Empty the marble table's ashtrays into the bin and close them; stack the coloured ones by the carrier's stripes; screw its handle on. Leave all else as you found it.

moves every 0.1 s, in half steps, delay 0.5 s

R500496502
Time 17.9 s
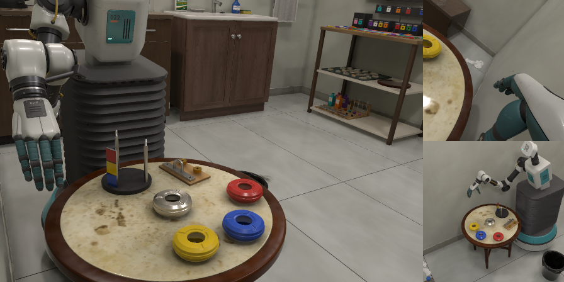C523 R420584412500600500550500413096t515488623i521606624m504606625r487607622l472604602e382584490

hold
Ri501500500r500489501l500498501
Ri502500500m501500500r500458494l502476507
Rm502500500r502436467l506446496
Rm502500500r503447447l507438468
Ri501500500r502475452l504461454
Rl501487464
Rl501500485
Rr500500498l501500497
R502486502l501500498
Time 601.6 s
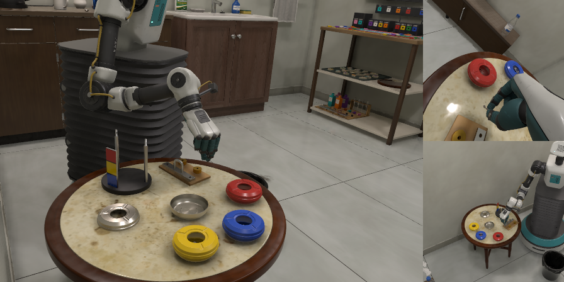C523 R498608487500600501567501425000t514540624i517552624m507545563r490543556l478542551e410582536

R500498502
hold
hold
hold
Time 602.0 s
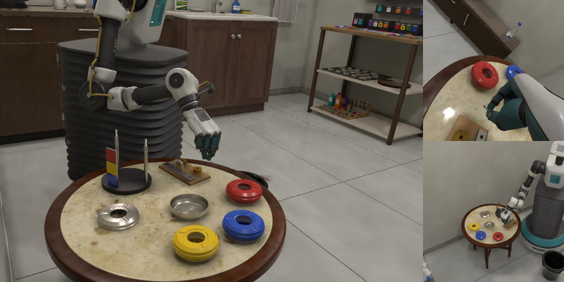C523 R498608488502600499569498428000t514540624i517552624m507545563r490543556l478542551e409583537

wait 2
B500500506
B500500517
B500500531
B500500545
B500500556
B500500566
B500500571
B500500575
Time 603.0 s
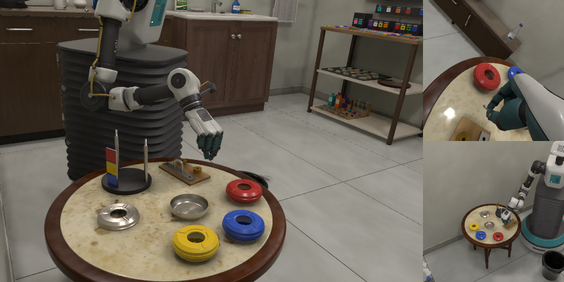C523 R500608490502600499570498429000t514541624i517552624m507545563r490543556l478542551e411583537

B500500576
B500500573
Rt503507498 B500500566
B500500559
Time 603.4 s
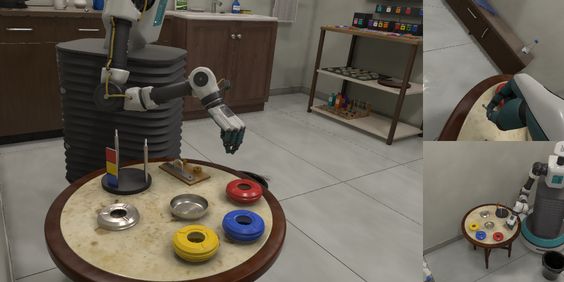C523 R518608504502600499581498441000t513541624i517552624m507545563r490543556l478542551e423583537

B500500548
B500500536
B500500522
hold
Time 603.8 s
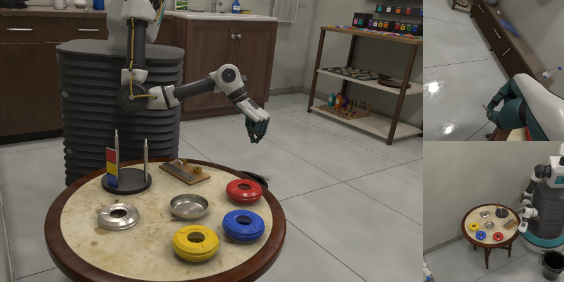C523 R539608528502600500592498460000t513541623i517552624m507545563r490543556l478542551e439583539

hold
hold
hold
hold
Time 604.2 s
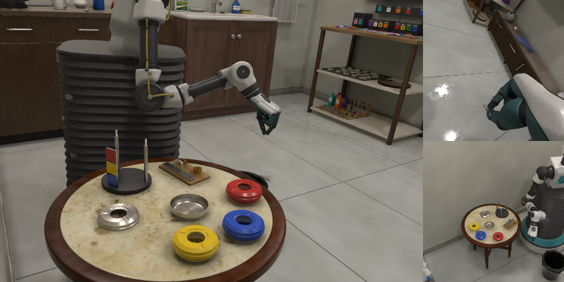C523 R550608547502600500597498474000t513541623i517552624m507545563r490543556l478542551e449583543

hold
hold
hold
hold
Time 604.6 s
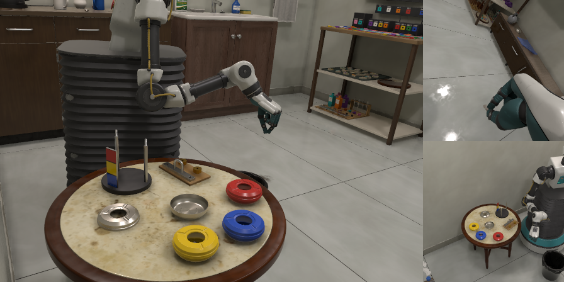C523 R551608549502600500597498476000t513541624i517552624m507545563r490543556l478542551e450583543

R502514512508496504500
R508536526518490508500
R514562540532484512500
R516578552542482514500t503508497i501492497
R512588558546484516500t503510496i501490496
R510590562550486516500t503512495i502488495
R504590564552488514500t503514494i502486494
R498586564550490510500t504516493i503485493
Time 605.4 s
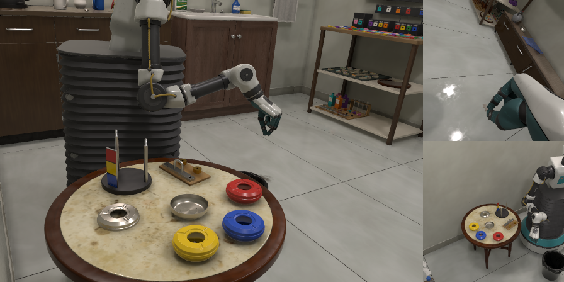C523 R551612551499600506598503479000t513541624i517552624m507545563r490543556l478542551e451582543

R490588568550494508500t504518492i503483492
R484588574548496508500
R474586584544498506500t504518493
R468580590540498502500
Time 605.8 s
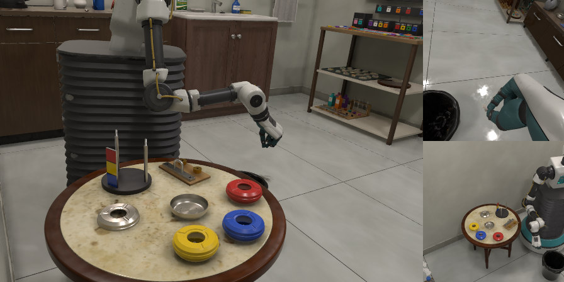C523 R554630564485592536598518494000t513541623i517551624m507545563r490543556l478542551e456582543

R460572592534500500500
R460560588526500500500
R466542566516502500500
R476524544508502500500
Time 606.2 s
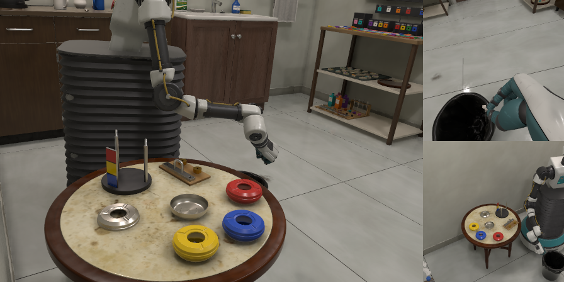C523 R552648579476572565596525508000t514542623i518551624m507545563r490543556l478542551e463582548

R486510522t504515494i501486493
Rt503509497i500492497
Rt502506498i499494498
hold
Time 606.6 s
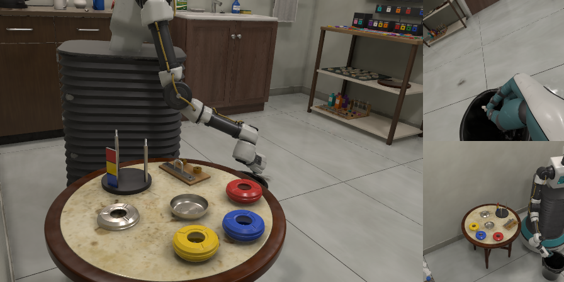C523 R545663599474554581596524515000t513542623i519551624m507545563r490543556l478542551e471583557

Rt503507498
hold
hold
hold
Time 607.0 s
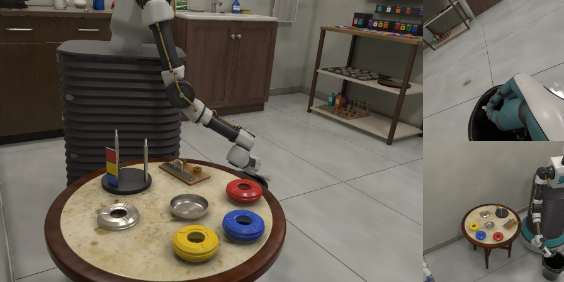C523 R542667605475550583596523515000t514542623i519551624m507545563r490543556l478542551e472583561

Ri501494497
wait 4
Rt503503499i500497499m500499502r500500501l500499501
Rt503493501i499508501m500498504r500497503l501498503
Rt503484501i498516501m500497508r500497506l501497506
Rt502483501i498518501m500499506r500498508l501498506
Rt500488500
Ri499505500m500500502l500500503
Rm500500502r500500502
hold
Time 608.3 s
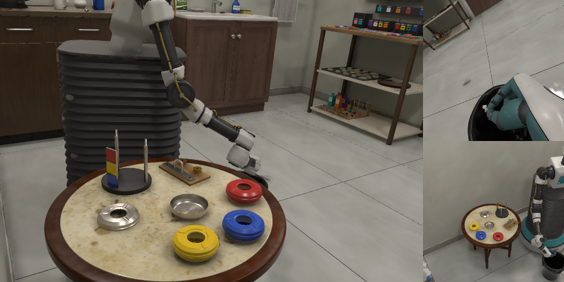C523 R542667604475551583596524515000t513541624i517552624m507544565r490542557l478541552e472583561

R498496500m499500502
Rm499501502
hold
hold
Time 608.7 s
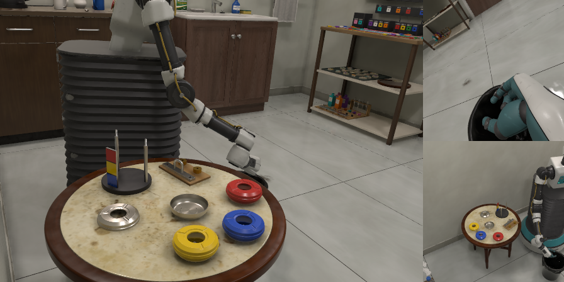C523 R542667604475551583596524515016t515525624i515569625m507543571r490540565l479539558e472583561

hold
R506478490496488490500
R512456478492478480500
R518436466486468472500
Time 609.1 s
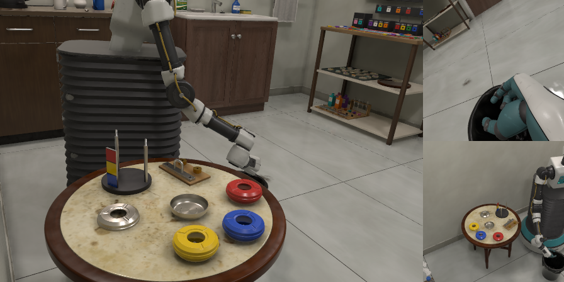C523 R542667604475551583596524515017t515524624i515569625m506542573r490540566l479539559e472583561

R514428460480462468500
R518420458478460466500
R516418458476460466500
R516414460474462466500
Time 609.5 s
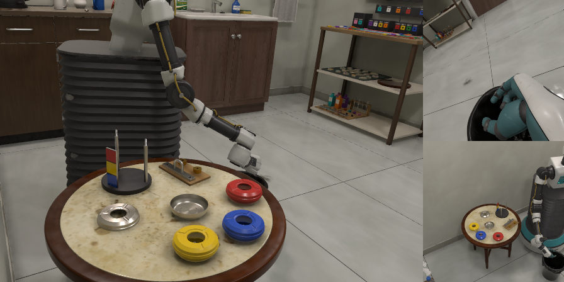C523 R543665603473553580596520519017t515524624i515570625m506543574r490540566l479539559e472583560

R512414462474464466500
R510414462472464466500
R510412464470464466500
R508410464470464468500
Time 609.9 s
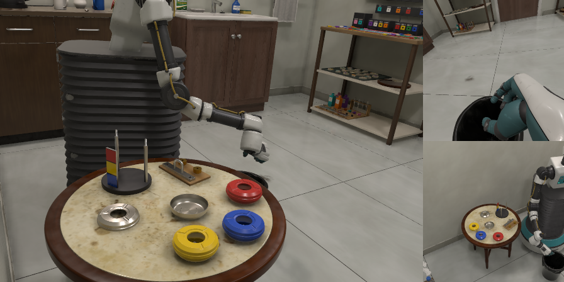C523 R546651594468570563590502543017t515524624i515570625m506543574r490540566l479539559e468583553

R506408464470464468500
R504410464468466468500
R502414466468468468500
R500430474474476474500
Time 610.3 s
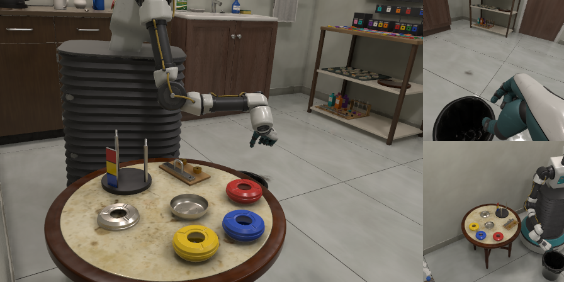C523 R549634585475588539575493566017t515524624i515570625m506543574r490540566l479539559e466581546

R500452482482484482500
R500474492
R500488498498496498500
hold
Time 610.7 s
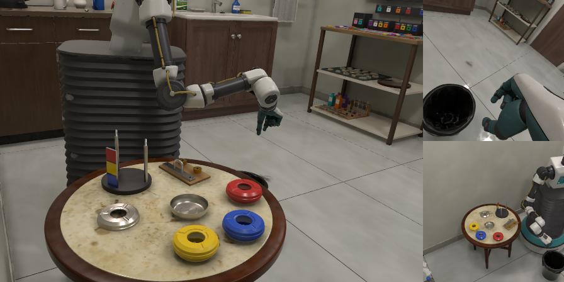C523 R551616576490599513555495584017t515524624i515570625m506543574r490540566l479539559e466579539

hold
hold
Rt500499500i500501500m500500501
Rt500492502i500510502m500501510
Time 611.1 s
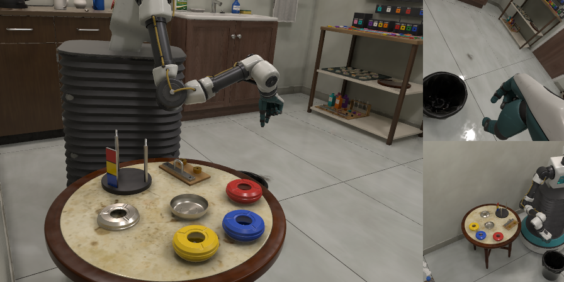C523 R552608572501600501546498589017t515524624i515570625m506543574r490540566l479539559e467578536

Rt500479502i503521502m499515535
Rt500469500i506530500m498537548
Rt500472497i506524497m498558539
Ri506516497m501545518
Rm502527502
Rm502512499
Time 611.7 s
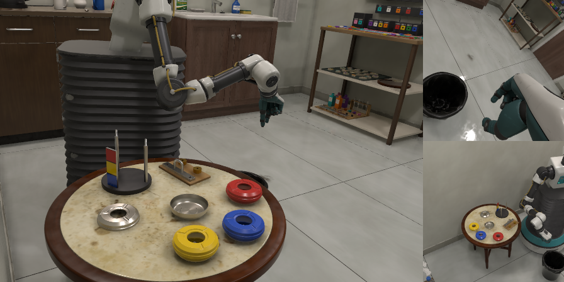C523 R552608572500600502545498589018t515524624i515571625m506543574r490540566l479539559e467577536

hold
hold
B500500495
B500500484
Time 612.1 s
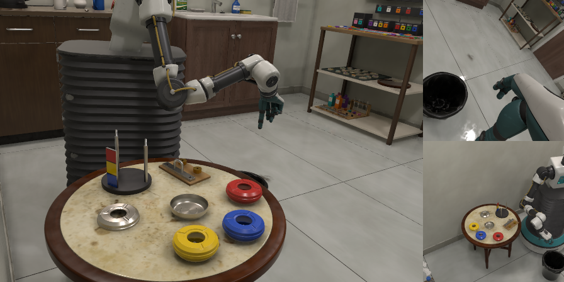C523 R552608572500600502545498589093t515491624i521603625m504594626r490540566l479539559e467577536

B500500470
B500500456
B500500445
B500500436
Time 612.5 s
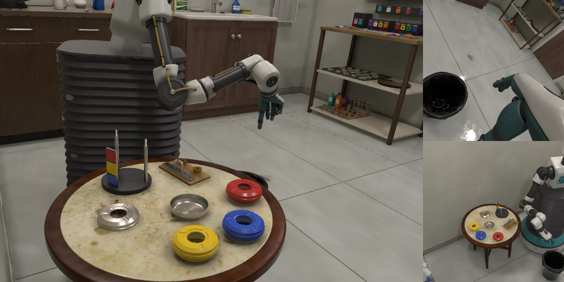C523 R552608572500600502545498589096t515488623i523606624m506605625r490540566l479539559e467577536

B500500429
B500500425
B500500425
B500500429
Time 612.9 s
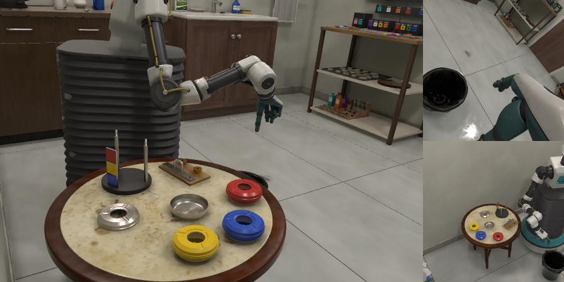C523 R548608561500600502552498585096t515488623i523606624m506606625r490540566l479539559e461577532

B500500434
B500500443
B500500453
B500500467
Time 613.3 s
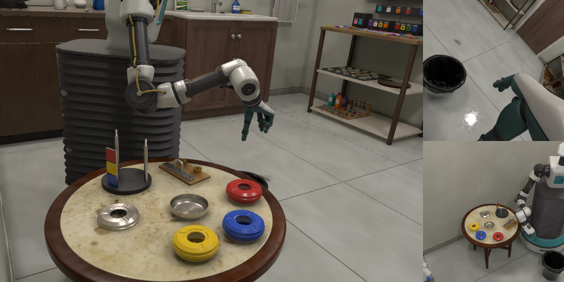C523 R538608539501600502566498575096t515488623i523606624m506606625r490540566l479539559e444577525

B500500482
hold
hold
hold
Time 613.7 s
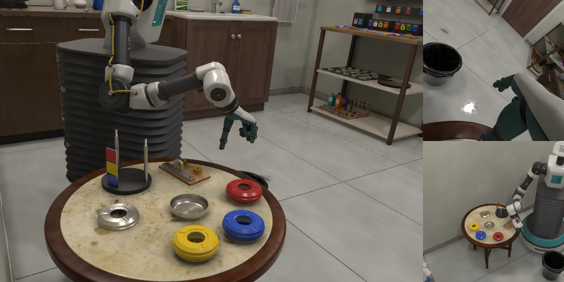C523 R519608515501600501581498558096t515488623i523606624m506606625r490540566l479539559e427577522

hold
hold
hold
hold
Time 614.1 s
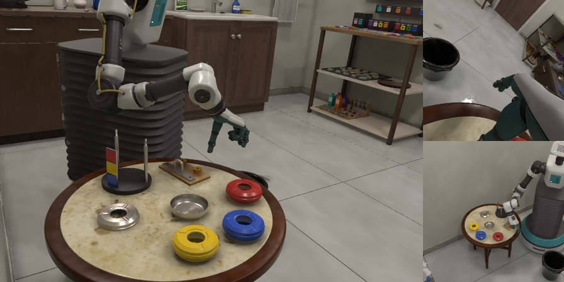C523 R513608508501600501585498553096t515488623i523606624m506606625r490540566l479539559e421577522

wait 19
R492498482
R482502460
R470506434
R460508418
R456508408
R456510404
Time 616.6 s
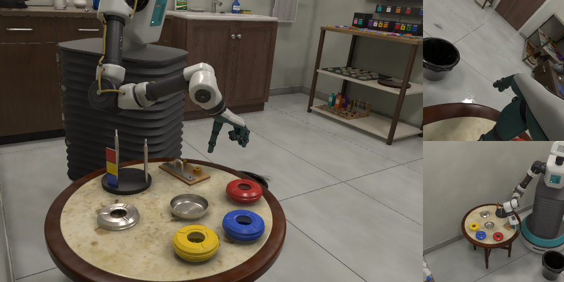C523 R513608508501600501585498553096t515488623i523606624m506606625r490540566l479539559e422577522

R456510404
R456508404
R456508404
R456508404
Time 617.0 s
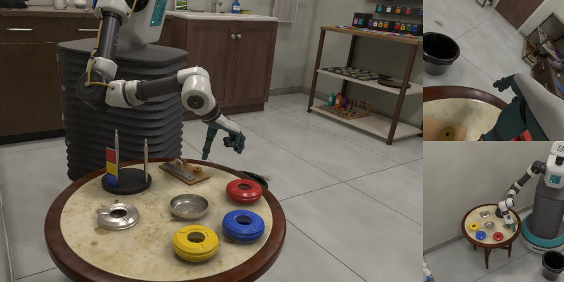C523 R508610496501600501585498553096t515488623i523606624m506606625r490540566l479539559e415570510

R458508410498498500500
R460508414
R468506434
R478502456
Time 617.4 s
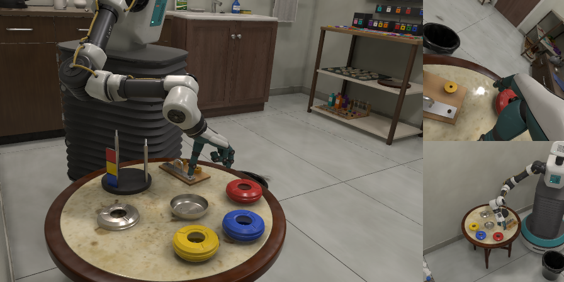C523 R500612478501600501585498553096t515488623i523606624m506606625r490540566l479539559e409558498

R490498480
R496496496
hold
hold
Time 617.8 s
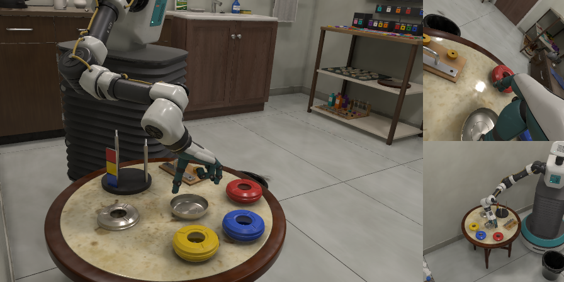C523 R490615456501600501584498553096t515488623i523606624m506606625r490540566l479539559e413552493

hold
hold
hold
hold
